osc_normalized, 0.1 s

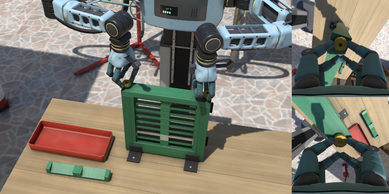R 431 -145 1104, 0 0 -100, 80 -61 0, 23, tips 19 -19 131, 19 20 131, -19 6 126, -19 -6 127. L 449 125 1104, 0 -1 -100, 95 30 0, 23, tips 18 20 130, 19 -20 131, -19 -6 126, -19 6 126. Base. Camera 1393 150 1987, -70 -16 -69, -21 98 -2

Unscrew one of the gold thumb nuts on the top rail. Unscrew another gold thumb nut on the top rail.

[0.024, -0.001, 0.000, 0.004, -0.005, 0.355, 0.85, 0.000, 0.000, 0.000, 0.000, 0.000, 0.000, 0.000, 0.000, 0.000, 0.000, 0.000, 0.000, 0.016, 0.019, 0.000, 0.000, 0.001, 0.349, 0.84, 0.000, 0.000, 0.000, 0.000, 0.000, 0.000, 0.000, 0.000, 0.000, 0.000, 0.000, 0.000, 0.000, 0.000, 0.000]
